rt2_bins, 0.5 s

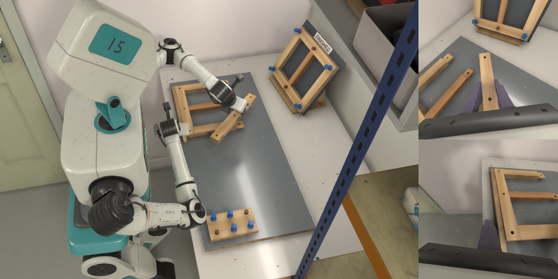R 245 294 24, 9 64 -77, 99 -13 1, 0. L 512 307 85, 38 40 -83, 72 -69 0, 36. Base. Camera 213 -773 1230, 10 63 -77, 99 -16 0

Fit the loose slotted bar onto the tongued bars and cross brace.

0 128 128 128 128 128 128 255 140 176 128 128 129 199 204 128 128 128
